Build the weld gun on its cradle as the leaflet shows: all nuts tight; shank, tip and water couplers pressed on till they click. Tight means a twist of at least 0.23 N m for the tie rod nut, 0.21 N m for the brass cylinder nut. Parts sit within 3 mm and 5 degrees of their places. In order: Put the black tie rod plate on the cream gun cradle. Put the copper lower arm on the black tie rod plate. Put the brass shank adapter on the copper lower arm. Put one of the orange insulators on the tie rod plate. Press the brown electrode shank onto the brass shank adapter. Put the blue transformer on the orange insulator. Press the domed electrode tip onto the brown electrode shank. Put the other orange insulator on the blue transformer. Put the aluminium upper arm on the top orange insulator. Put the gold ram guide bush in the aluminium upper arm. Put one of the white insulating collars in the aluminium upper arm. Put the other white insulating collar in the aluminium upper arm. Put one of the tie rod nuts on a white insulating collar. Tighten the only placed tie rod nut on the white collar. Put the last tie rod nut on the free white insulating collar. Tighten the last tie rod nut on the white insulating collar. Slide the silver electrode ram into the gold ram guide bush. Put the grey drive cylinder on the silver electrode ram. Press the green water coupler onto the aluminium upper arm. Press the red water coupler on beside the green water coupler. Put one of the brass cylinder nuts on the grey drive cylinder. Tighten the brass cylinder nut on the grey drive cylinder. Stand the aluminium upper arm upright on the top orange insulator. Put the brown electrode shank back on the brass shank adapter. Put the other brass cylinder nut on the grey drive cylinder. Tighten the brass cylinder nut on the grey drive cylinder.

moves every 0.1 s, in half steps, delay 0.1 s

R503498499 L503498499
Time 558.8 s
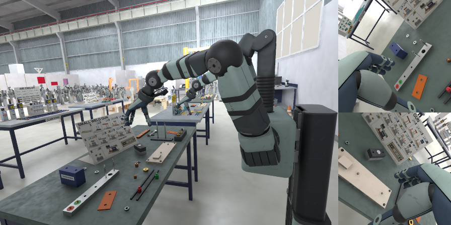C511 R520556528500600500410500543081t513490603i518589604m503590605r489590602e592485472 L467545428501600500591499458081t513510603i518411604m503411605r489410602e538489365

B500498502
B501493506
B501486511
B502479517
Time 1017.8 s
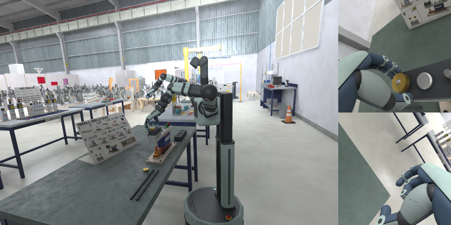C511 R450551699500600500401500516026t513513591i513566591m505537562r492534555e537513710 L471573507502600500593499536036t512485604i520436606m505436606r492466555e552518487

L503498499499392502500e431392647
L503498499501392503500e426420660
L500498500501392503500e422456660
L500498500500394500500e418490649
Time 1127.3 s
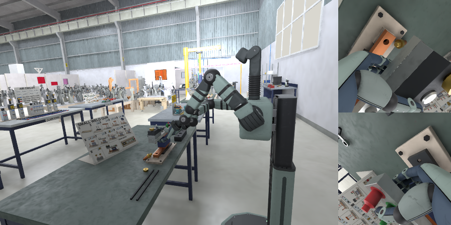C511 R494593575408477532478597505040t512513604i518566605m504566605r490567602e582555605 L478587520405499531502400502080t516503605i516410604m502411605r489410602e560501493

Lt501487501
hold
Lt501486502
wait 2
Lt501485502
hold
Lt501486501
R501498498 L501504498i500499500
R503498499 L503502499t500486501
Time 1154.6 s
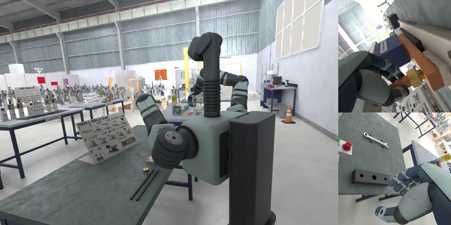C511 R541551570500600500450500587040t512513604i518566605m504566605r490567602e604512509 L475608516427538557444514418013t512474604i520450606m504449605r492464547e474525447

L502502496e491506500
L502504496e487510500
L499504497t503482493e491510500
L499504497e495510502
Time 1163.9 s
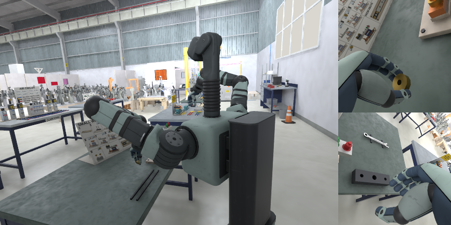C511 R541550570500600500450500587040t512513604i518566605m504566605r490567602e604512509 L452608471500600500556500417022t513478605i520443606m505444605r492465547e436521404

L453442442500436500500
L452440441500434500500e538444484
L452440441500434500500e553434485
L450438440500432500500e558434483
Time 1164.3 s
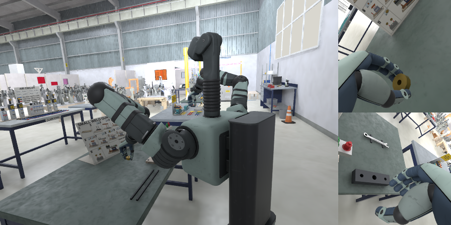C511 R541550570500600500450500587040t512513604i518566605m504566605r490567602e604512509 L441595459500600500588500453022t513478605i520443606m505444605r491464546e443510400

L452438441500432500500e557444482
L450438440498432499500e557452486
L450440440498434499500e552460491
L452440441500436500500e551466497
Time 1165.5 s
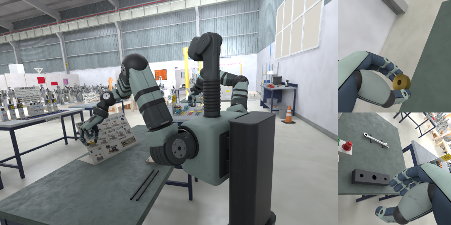C511 R541551570500600500450500587040t512513604i518566605m504566605r490567602e604512509 L413561427500600500568500573022t513478605i520443606m505444605r491464546e474488401

hold
hold
Lt500488497i500506498m500504499
hold
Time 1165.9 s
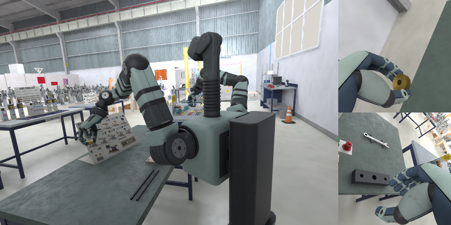C511 R541550570500600500450500587040t512513604i518566605m504566605r490567602e604512509 L413561427500600500567500574022t513478605i520443606m505444605r491464546e475488402

B500500498
B500500490
B500500480
B500500469
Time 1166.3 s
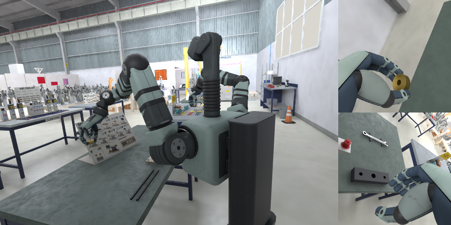C511 R544550570500600500452500588040t512513604i518566605m504566605r490567602e606512508 L413561430500600500569500572022t511478605i521443605m505444605r491464546e475488403

B500500459
B500500450
B500500442
B500500435
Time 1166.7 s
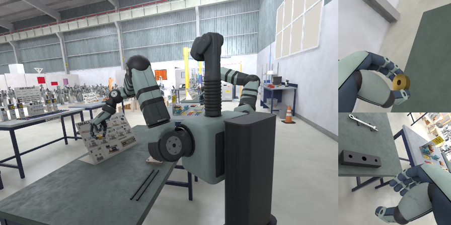C511 R566550569500600500464500593040t512513604i518566605m504566605r490567602e617512501 L418561448500600500578500563022t511478605i521443605m505444605r491464546e475488412

Lt503489497m500505498 B500500429
B500500426
B500499423
B500499421
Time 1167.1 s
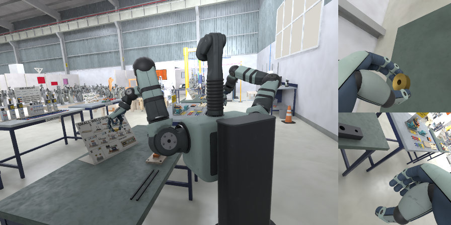C511 R601551562500600500485500599040t512513604i518566605m504566605r490567602e636512484 L430561475500600500590500544022t513478604i521443605m505444605r491464546e478488427

B500500421
B500500423
B500500426
B500500432
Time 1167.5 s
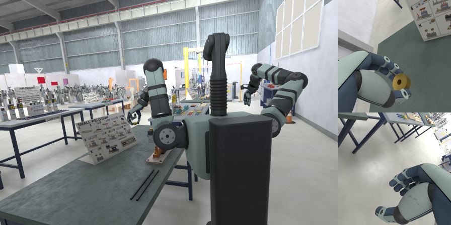C511 R637551545500600500509500600040t512513604i518566605m504566605r490567602e652512462 L450561502500600500598500522022t513478604i521443605m505444605r491464546e485488444

B500500438
B501500444
B501500452
B500500462
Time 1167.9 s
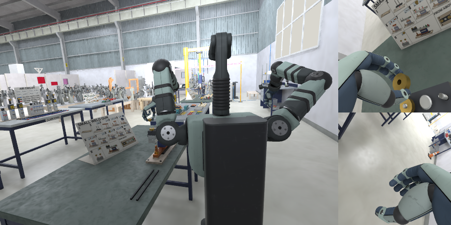C511 R660550527500600500527500596040t512513604i518566605m504566605r490567602e661512441 L469561519500600500600500503022t513478604i521443605m505444605r491464546e493488456

B500500473
B500500483
hold
hold
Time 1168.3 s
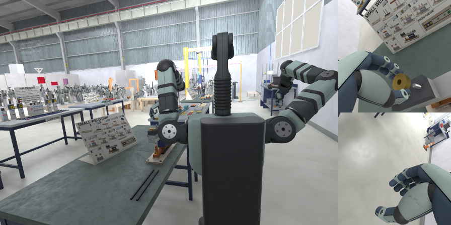C511 R669550519500600500534500594040t512513604i518566605m504566605r490567602e663512431 L478561525500600500600500496022t513478604i521443605m505444605r491464546e498488461

hold
hold
hold
hold
L494518499500502500500
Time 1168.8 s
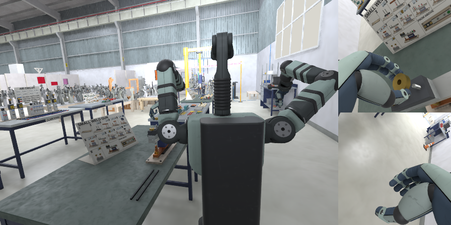C511 R669551519500600500534500594040t512513604i518566605m504566605r490567602e663512431 L477561525500600500600500496022t513478604i521443605m505444605r491464546e498488461

L491536500500504500500
L491528500
hold
L499500497
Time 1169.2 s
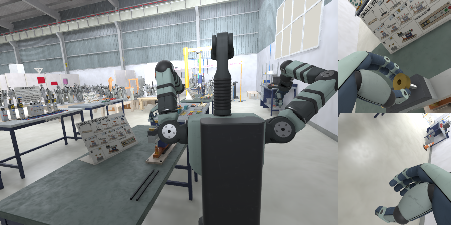C511 R669550519500600500534500594040t512513604i518566605m504566605r490567602e663512431 L476566525500600500600500494022t513478604i521443605m505444605r491464546e496489463

hold
hold
hold
L496508495
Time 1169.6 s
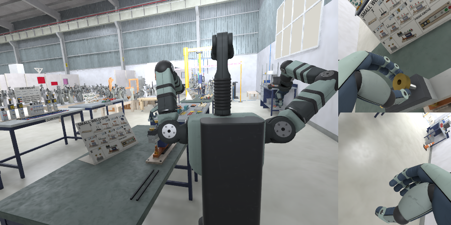C511 R669550519500600500534500594040t512513604i518566605m504566605r490567602e663512431 L477566525500600500600500494022t513478604i521443605m505444605r491464546e496489463

L496516495
L496514495
L497510496
L499508497
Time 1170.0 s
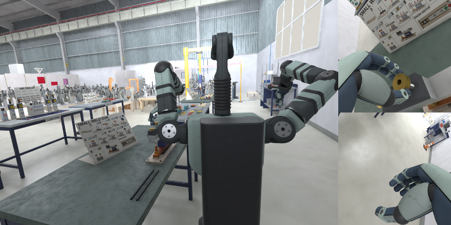C511 R669550519500600500534500594040t512513604i518566605m504566605r490567602e663512431 L476569524500600500600500494022t513478604i521443605m505444605r491464546e495489464

L498508499498500499500
hold
L497502496
L497500496
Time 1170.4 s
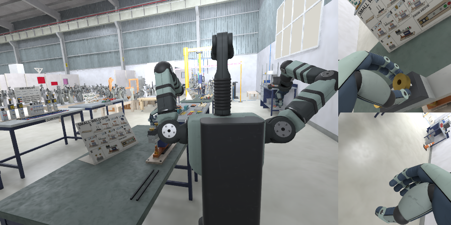C511 R669551519500600500534500594040t512513604i518566605m504566605r490567602e663512431 L476570524500600499600500494022t513478604i521443605m505444605r491464546e495490465

hold
hold
L499508497
L499516497i498507498m500504499
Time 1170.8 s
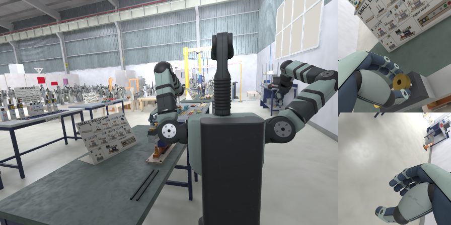C511 R669550519500600500534500594040t512513604i518566605m504566605r490567602e663512431 L476571524500600499600500494022t513478604i521443605m505444605r491464546e495490465

L496512498
hold
hold
hold
L497502496500546500500t501487497m500504499
